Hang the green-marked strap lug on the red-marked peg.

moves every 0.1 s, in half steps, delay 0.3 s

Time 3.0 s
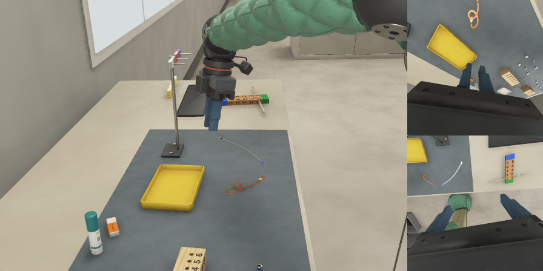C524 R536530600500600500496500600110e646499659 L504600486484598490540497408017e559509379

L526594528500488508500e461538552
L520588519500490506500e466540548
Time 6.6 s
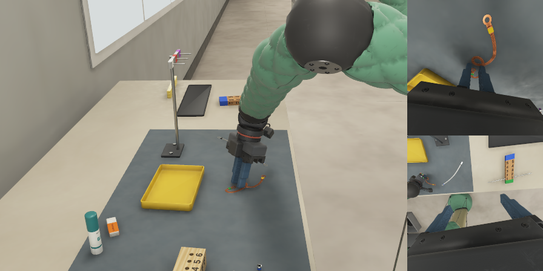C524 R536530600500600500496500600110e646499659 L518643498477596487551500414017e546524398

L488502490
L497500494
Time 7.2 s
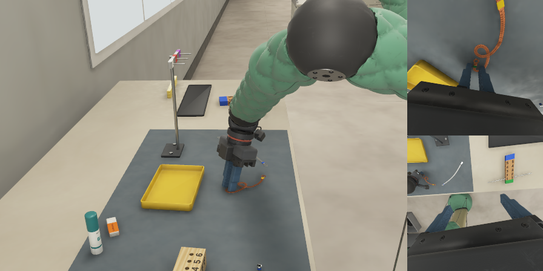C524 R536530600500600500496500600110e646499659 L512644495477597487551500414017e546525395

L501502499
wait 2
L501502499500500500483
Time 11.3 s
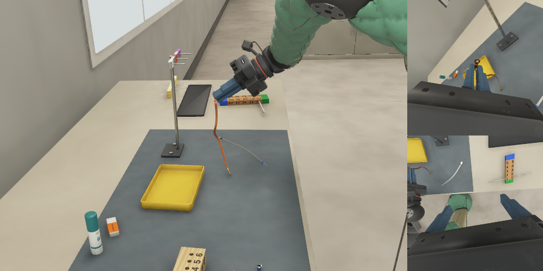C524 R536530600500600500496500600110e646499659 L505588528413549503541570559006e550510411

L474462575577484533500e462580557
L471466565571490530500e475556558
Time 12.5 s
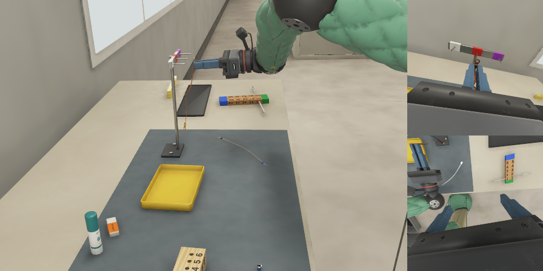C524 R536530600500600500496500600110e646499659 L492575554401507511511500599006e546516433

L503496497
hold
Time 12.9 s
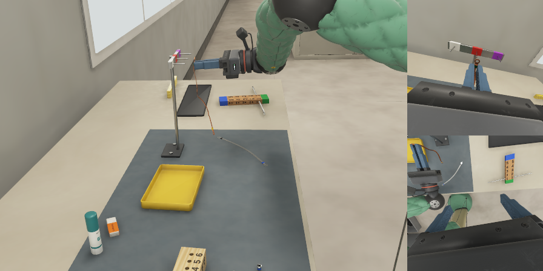C524 R536530600500600500496500600110e646499659 L492575554401507511511500599006e546516434

hold
hold
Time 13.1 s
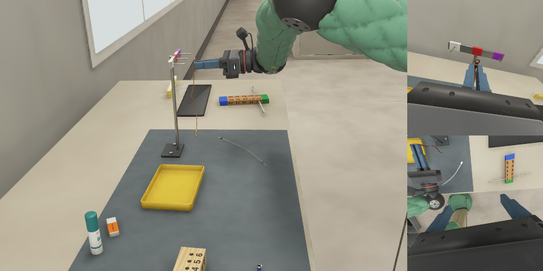C524 R536530600500600500496500600110e646499659 L492575554401507511511500599006e546516433

hold
hold
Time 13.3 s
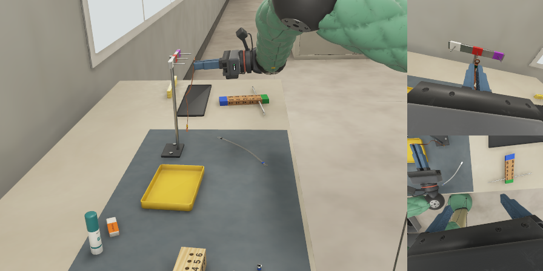C524 R536530600500600500496500600110e646499659 L492575554401507511511500599006e546516433

hold
L503496497
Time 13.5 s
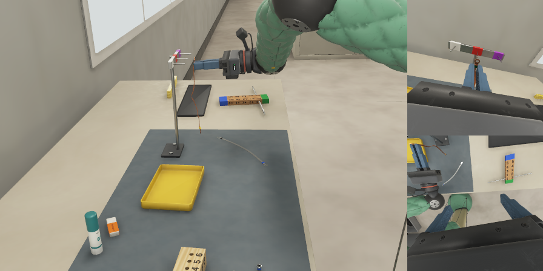C524 R536530600500600500496500600110e646499659 L492575554401507511511500599006e546516433

hold
hold
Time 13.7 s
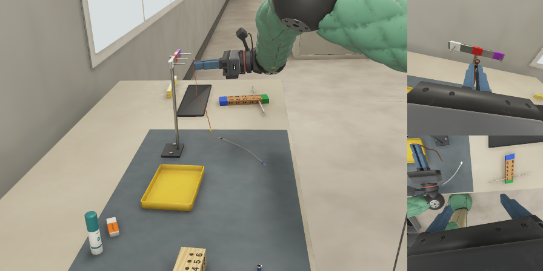C524 R536530600500600500496500600110e646499659 L492575554401507511511500599006e546516433

hold
hold
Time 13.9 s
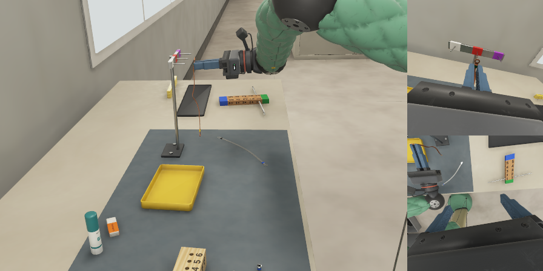C524 R536530600500600500496500600110e646499659 L492575554401507511511500599006e546516433

hold
hold
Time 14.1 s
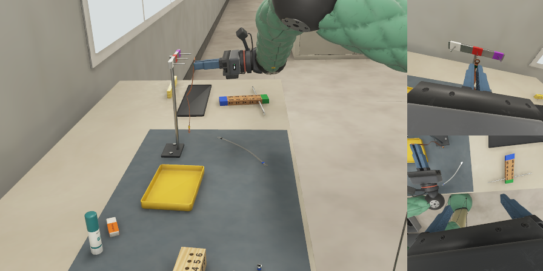C524 R536530600500600500496500600110e646499659 L492575554401507511511500599006e546516433

hold
hold
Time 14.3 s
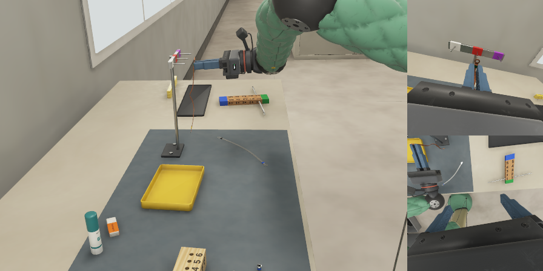C524 R536530600500600500496500600110e646499659 L492575554401507511511500599006e546516433

hold
hold
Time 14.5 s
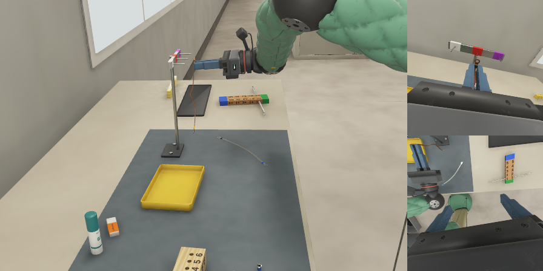C524 R536530600500600500496500600110e646499659 L492575554401507511511500599006e546516433

hold
hold
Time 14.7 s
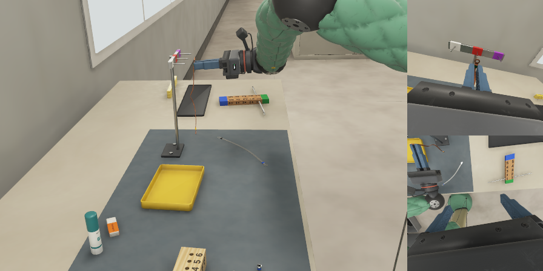C524 R536530600500600500496500600110e646499659 L492575554401507511511500599006e546516433

hold
hold
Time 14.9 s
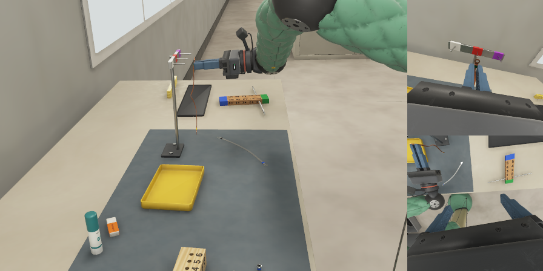C524 R536530600500600500496500600110e646499659 L492575554401507511511500599006e546516433

hold
hold
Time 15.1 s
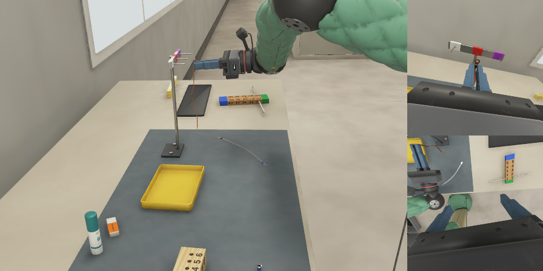C524 R536530600500600500496500600110e646499659 L492575554401507511511500599006e546516433

hold
hold
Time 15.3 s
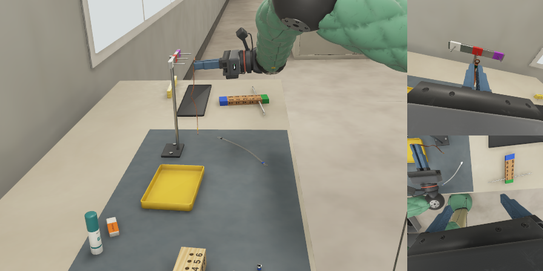C524 R536530600500600500496500600110e646499659 L492575554401507511511500599006e546516433

hold
L496496498
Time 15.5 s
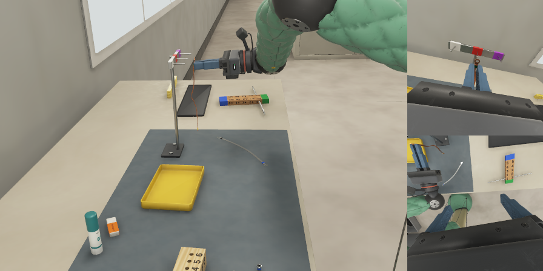C524 R536530600500600500496500600110e646499659 L492575554401507511511500599006e546516433

L490494498
L486494499
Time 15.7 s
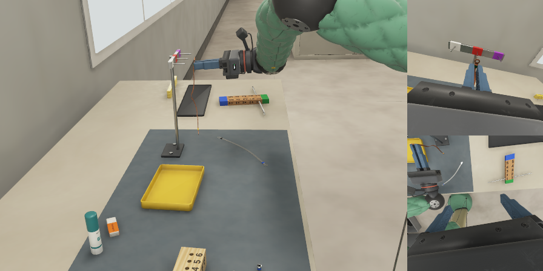C524 R536530600500600500496500600110e646499659 L492575554401507511511500599006e546516433

L484494501
L484496501
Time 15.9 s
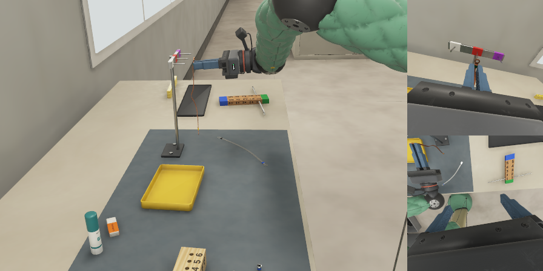C524 R536530600500600500496500600110e646499659 L491575554401507511511500599006e546516433

L483496499
L483496499e497510511
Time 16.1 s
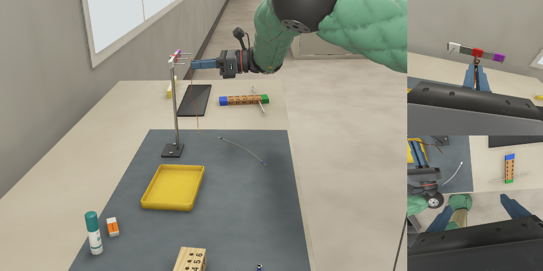C524 R536530600500600500496500600110e646499659 L489574554401507511511500599006e546516433

L480496499
L482496501
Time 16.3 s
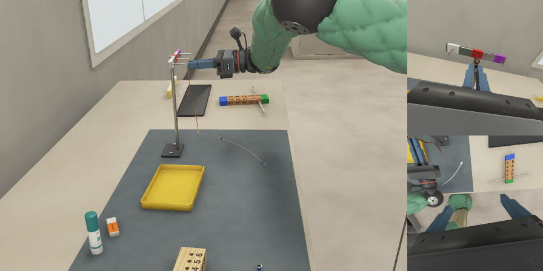C524 R536530600500600500496500600110e646499659 L487574554401507511511500599006e546517433

L483496499
hold
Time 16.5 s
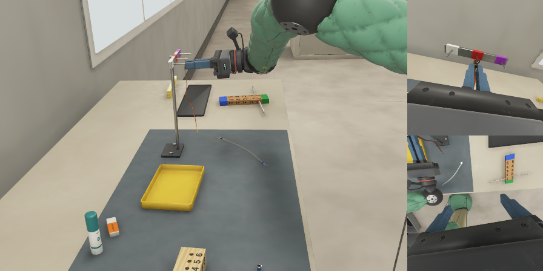C524 R536530600500600500496500600110e646499659 L484574555401507511511500599006e546517433

hold
hold
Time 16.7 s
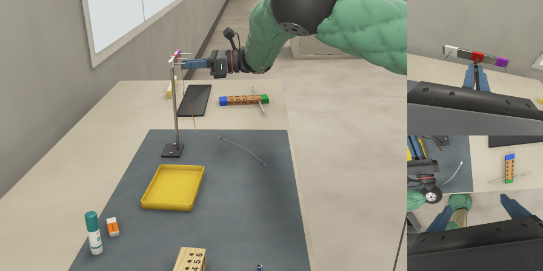C524 R536530600500600500496500600110e646499659 L482574555401507511511500599006e546518433

hold
hold
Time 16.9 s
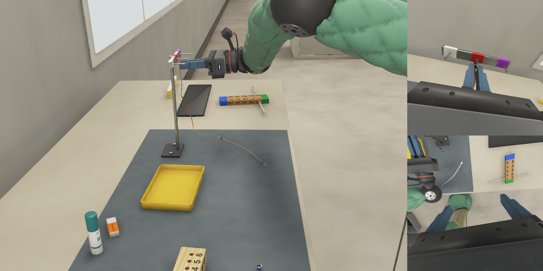C524 R536530600500600500496500600110e646499659 L482574555401507511511500599006e545518433

L501496499
hold
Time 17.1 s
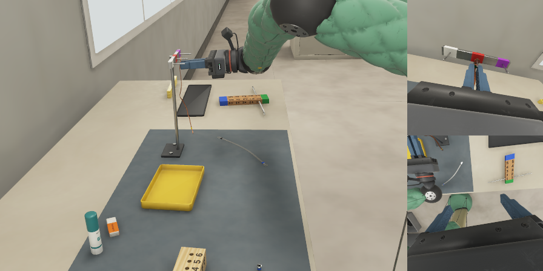C524 R536530600500600500496500600110e646499659 L482574555401507511511500599006e545518433

hold
hold
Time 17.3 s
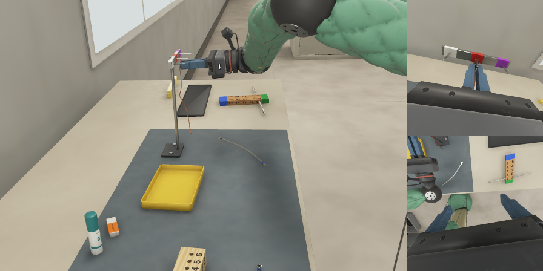C524 R536530600500600500496500600110e646499659 L482574555401507511511500599006e545518433

hold
hold
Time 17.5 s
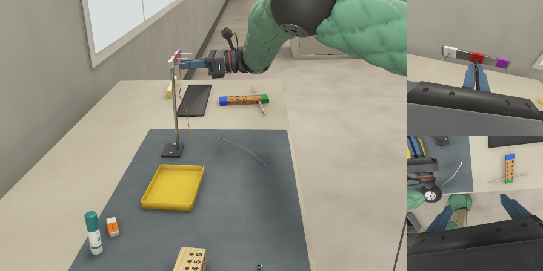C524 R536530600500600500496500600110e646499659 L482574555401507511511500599006e545518433

hold
hold
